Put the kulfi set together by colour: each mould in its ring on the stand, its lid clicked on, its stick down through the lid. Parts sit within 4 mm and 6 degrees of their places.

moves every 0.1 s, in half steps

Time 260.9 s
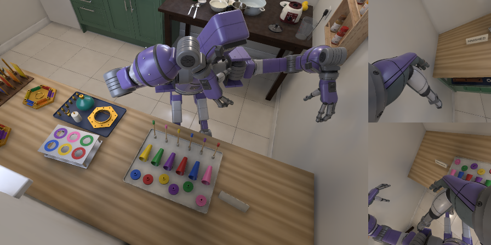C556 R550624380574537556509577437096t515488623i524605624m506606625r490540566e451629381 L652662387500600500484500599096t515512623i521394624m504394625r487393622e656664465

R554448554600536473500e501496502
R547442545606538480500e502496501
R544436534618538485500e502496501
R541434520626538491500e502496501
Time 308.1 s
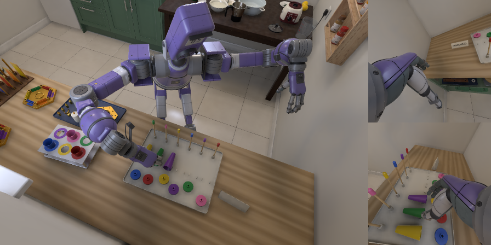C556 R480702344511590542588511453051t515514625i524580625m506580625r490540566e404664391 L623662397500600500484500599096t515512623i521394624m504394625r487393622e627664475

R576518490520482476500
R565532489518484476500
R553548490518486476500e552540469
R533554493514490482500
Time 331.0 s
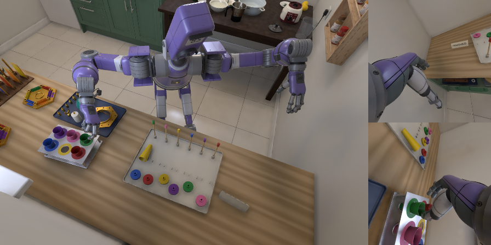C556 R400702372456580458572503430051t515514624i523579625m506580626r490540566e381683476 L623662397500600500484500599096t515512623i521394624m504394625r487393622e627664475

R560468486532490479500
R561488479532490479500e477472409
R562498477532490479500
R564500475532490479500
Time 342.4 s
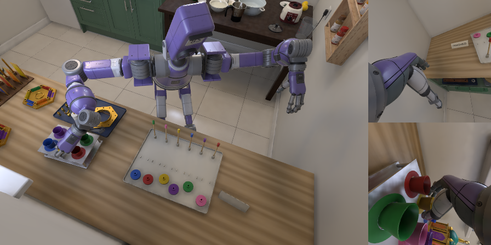C556 R372714356430570517476500403051t514514625i523579625m506579625r490540563e377671438 L623662397500600500484500599096t515512623i521394624m504394625r487393622e627664475

hold
hold
hold
R504488499499500498500
R512464497499500496500
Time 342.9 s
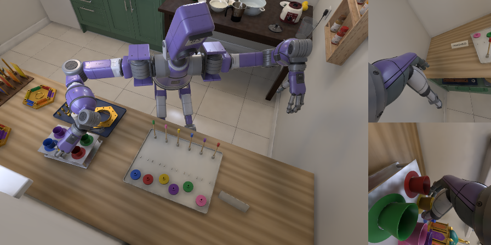C556 R372713356431570517476500403051t514514625i523579625m506579625r490540566e377671438 L623662397500600500484500599096t515512623i521394624m504394625r487393622e627664475

R527444493496502493500
R550436486494504487500
R571446481495506481500
R586472475494506477500
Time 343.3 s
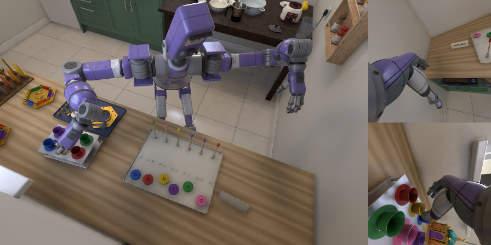C556 R382701354438577516474499403051t514514625i523579625m506579625r490540566e378669433 L623662397500600500484500599096t515512623i521394624m504394625r487393622e627664475

R598490472491506475500
R600500471491506475500
R600502471491506475500e523482438
R600504471491508473500e525480439
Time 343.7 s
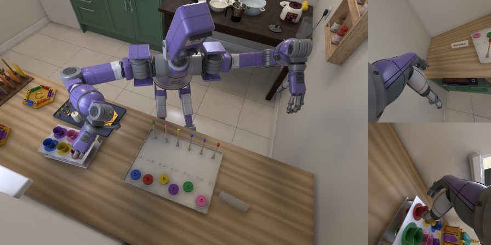C556 R401700348451586514470498405051t514514625i523579625m506579625r490540566e382666419 L623662397500600500484500599096t515512623i521394624m504394625r487393622e627664475

R602504471491508473500e527482439
R602504471491506473500e532486442
R598502472491506475500
R598502472491506473500
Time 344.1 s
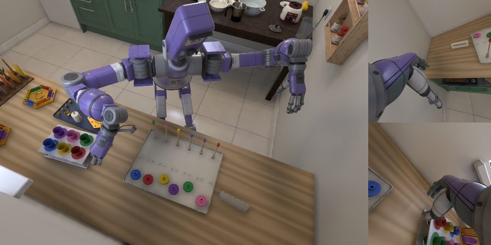C556 R424701342470595510465498406051t514514625i523579625m506579625r490540566e390663406 L623662397500600500484500599096t515512623i521394624m504394625r487393622e627664475

R598506472491506473500
R598510472489506474500
R590522474489506476500e535504460
R577540479492506477500e530512467
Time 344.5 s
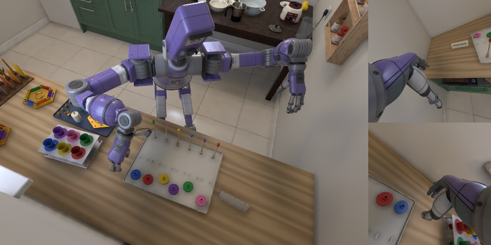C556 R446703336489599504460499408051t514514625i523579625m506579625r490540566e398663396 L623662397500600500484500599096t515512623i521394624m504394625r487393622e627664475

R552550486493504483500e518516481
R525550493497502488500
R508536498498500494500
R500518500
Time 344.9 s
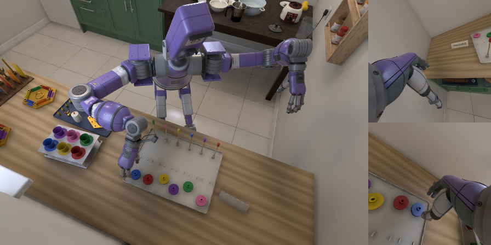C556 R456713333500600501457501410051t515514625i523579625m506579625r490540566e401666393 L623662397500600500484500599096t515512623i521394624m504394625r487393622e627664475

hold
hold
hold
hold
R501518502t501503500i500498500m500497500
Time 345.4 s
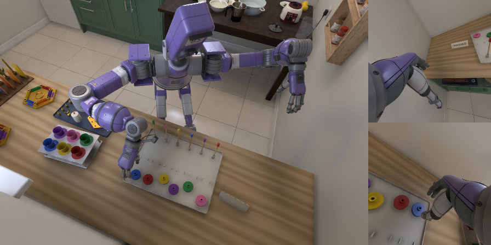C556 R456715333500600500457500410051t515514625i523579625m506579625r490540566e400667393 L623662397500600500484500599096t515512623i521394624m504394625r487393622e627664475

R501538502t501505500i500495500m500495500
R501554502t500505500
R501556502t500505500i500495500m500495500
R501548502t500504500i500496500m500495500
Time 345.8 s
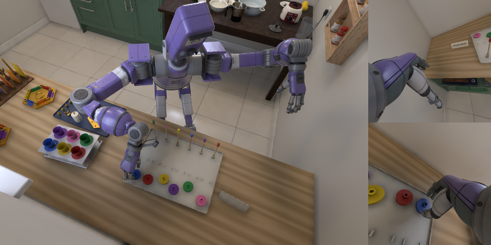C556 R456724334500600501457500410041t515519625i523574625m506574625r490540566e400671393 L623662397500600500484500599096t515512623i521394624m504394625r487393622e627664475

R500534500t500504500i500496500m500495500
R500518500t500505500i500496500m500495500
R500508500t500505500i500496500m500495500
Rt500505500i500496500m500495500
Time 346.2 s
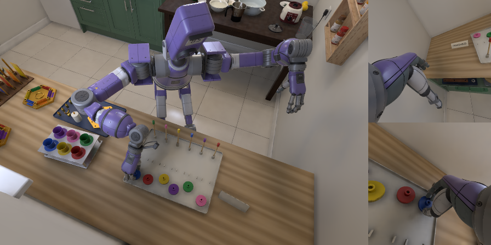C556 R456729334500600500457500409030t515524625i523569625m506568625r490540566e401673393 L623662397500600500484500599096t515512623i521394624m504394625r487393622e627664475

Rt500505500i500496500m500495500
Rt500505500i500496500m500495500
Rt500505500i500496500m500495500
Rt500505500i500496500m500495500
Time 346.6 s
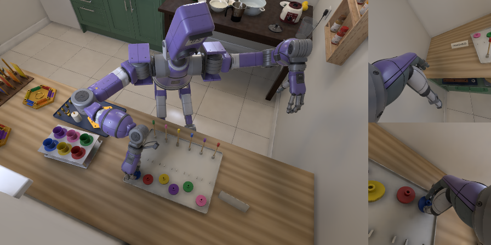C556 R456729334500600500457500409019t515530625i523565625m506562625r490540566e401673393 L623662397500600500484500599096t515512623i521394624m504394625r487393622e627664475

Rt500505500i500495500m500495500
Rt500505500i500495500m500495500
Rt500505500i500495500m500495500
Rt499500499i500495500m500500499
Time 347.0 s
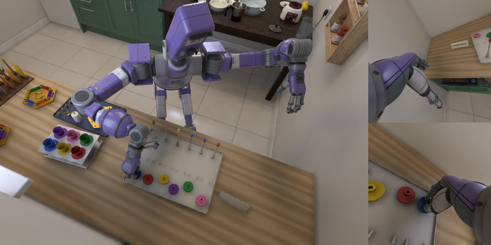C556 R456729334500600500457500409010t516533625i524559626m506557626r490540566e401673393 L623662397500600500484500599096t515512623i521394624m504394625r487393622e627664475

Ri500495500
R500496500t500508498i500498499m500496498
R500474500500502500500t502515496i499498498m500493498r500500497e498484501
R498446501t502513497i499499499m500494499e500472500
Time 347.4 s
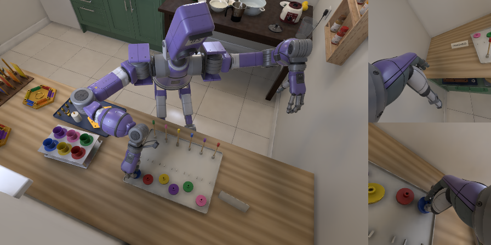C556 R456725334500600500457500410007t515535624i524558625m506557626r490540564e401672393 L623662397500600500484500599096t515512623i521394624m504394625r487393622e627664475

R492418502500506500500t502511497i499496499m500494498r500500497e497466503
R485400506500508500500i499494498m500493497r500500497e490466509
R462402514500512500500e479464522
R437412521500516500500t501511497r500500497
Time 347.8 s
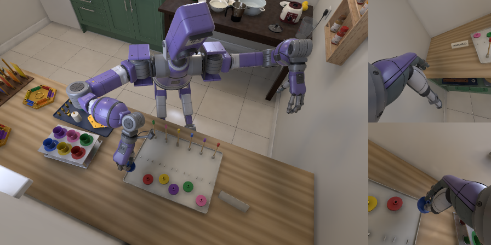C556 R450706336500600500450500413007t516535625i524558625m506557626r490540561e398664396 L623662397500600500484500599096t515512623i521394624m504394625r487393622e627664475

R417440529500520500500i499496499r500501497
R402464535500522500500
R396484536500522500500t501513496i499495498m499493496r500501497
R392494537502522499500t501511497i499495498m499493497r500501498
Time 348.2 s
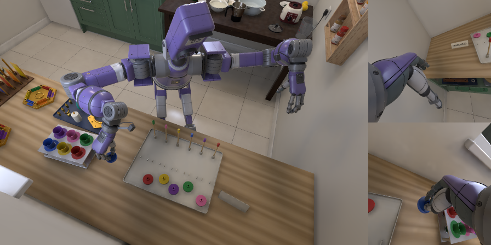C556 R429698343501600499437500422007t516535625i524558625m506557625r490541557e388663408 L623662397500600500484500599096t515512623i521394624m504394625r487393622e627664475

R390500538502522499500
R392500537501522502500r500501499
R390500538501522502500r500501499
R393500539501522502500
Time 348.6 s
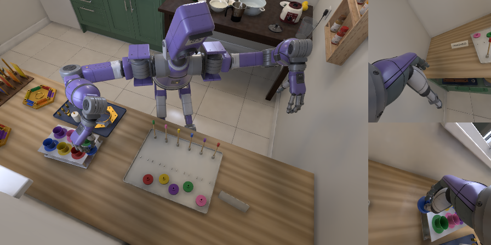C556 R405698351500600500425500433007t516535625i524558625m506556626r490543556e380666425 L623662397500600500484500599096t515512623i521394624m504394625r487393622e627664475

R393500539500522500500
R392498537500522500500t501512496i499495498
R390498538501524502500t501511497e487512559
R394498537501522502500t501511496e491514552
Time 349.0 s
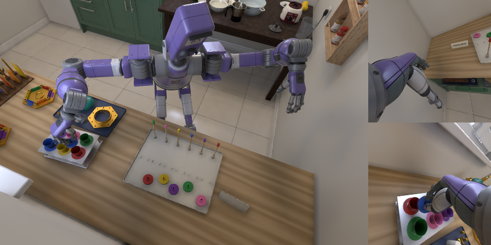C556 R382698359500600500415500447007t516535625i524558625m506556626r490543556e376668440 L623662397500600500484500599096t515512623i521394624m504394625r487393622e627664475

R394500537500522500500e494512547
R392498537500522500500e495512543
R398500536501522502500e499510533
R404500534501520502500t501510497m500493497
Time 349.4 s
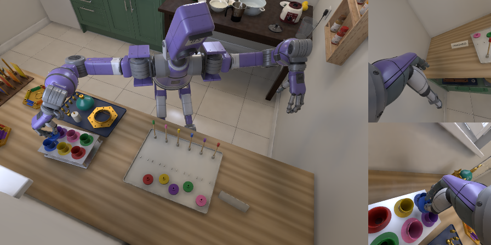C556 R359698367500600500408500461007t516535624i524558625m506556626r490543556e376671449 L623662397500600500484500599096t515512623i521394624m504394625r487393622e627664475

R422500527500516500500t501511497
R445498519500512500500t501510497
R472498510i499496499
R492500502499502502500
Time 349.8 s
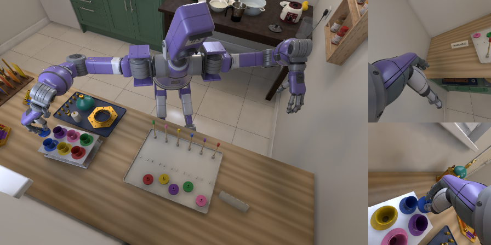C556 R349698370501600500405501468007t516535625i524558625m506556626r490543556e376671451 L623662397500600500484500599096t515512623i521394624m504394625r487393622e627664475

hold
hold
R507504479
R512508461
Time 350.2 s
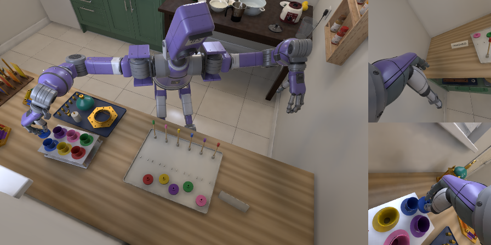C556 R350698368500600500405500468007t516535625i524558625m506556626r490543556e376671450 L623662397500600500484500599096t515512623i521394624m504394625r487393622e627664475

R515512457
R513514465
R507516479
R502518493
